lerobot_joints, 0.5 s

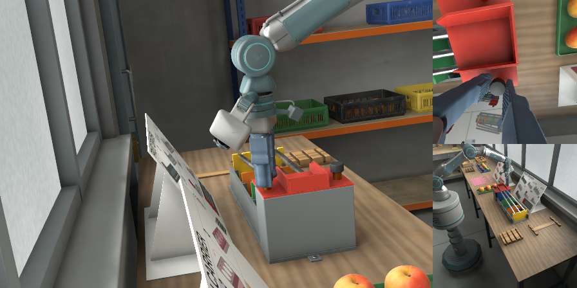R joints 54 55 64 0 62 25, 445 -575 1009, 0 -1 -100, 98 20 0, 26. Torso joints 272. Base. Camera 1349 -153 1343, -84 -48 -24, -47 87 -11
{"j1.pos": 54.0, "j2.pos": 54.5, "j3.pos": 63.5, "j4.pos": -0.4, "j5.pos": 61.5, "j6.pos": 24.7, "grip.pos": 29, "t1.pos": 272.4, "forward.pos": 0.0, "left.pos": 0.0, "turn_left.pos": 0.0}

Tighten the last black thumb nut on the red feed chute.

{"j1.pos": 54.0, "j2.pos": 54.4, "j3.pos": 63.8, "j4.pos": -0.5, "j5.pos": 61.3, "j6.pos": 25.3, "grip.pos": 46, "t1.pos": 272.4, "forward.pos": 0.0, "left.pos": 0.0, "turn_left.pos": 0.0}
